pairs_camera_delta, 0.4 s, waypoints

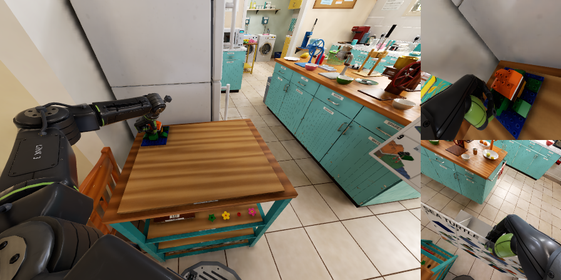R 643 -35 145, -35 53 77, 93 12 34, 0, tips 15 40 124, 21 53 126, 4 53 125, -13 52 122, -27 51 109. L -305 -34 724, 1 75 67, 91 26 -31, 0, tips 17 -40 106, 20 -51 108, 6 -44 68, -10 -41 61, -21 -40 55. Base. Head 24 41. Camera 1360, 0 -75 -66

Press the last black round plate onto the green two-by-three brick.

R: position x=+0 y=+0 z=-1 grip=+1 thumb thumb_x=+3 thumb_y=+20 thumb_z=-8 index index_x=-1 index_y=-14 index_z=-5 middle middle_x=+0 middle_y=-3 middle_z=-1 ring ring_x=+0 ring_y=-2 ring_z=-1 little little_x=+0 little_y=+0 little_z=+0 | L: position x=-1 y=+2 z=+1 thumb thumb_x=+1 thumb_y=-2 thumb_z=-1 index index_x=+0 index_y=+2 index_z=-1 middle middle_x=+0 middle_y=+0 middle_z=+0 ring ring_x=+0 ring_y=+0 ring_z=+0 little little_x=+1 little_y=+1 little_z=+1 | base forward=+0 left=+0 turn_left=+0.0
